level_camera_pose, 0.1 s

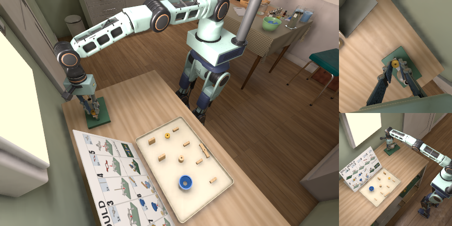R -344 593 452, -5 100 -5, -100 -5 -8, 23. Base. Camera 695, 2 80 60, 100 -3 0
R414648363495600495400495492023 B500500500

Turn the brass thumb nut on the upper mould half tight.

R414648363494600495400494500000
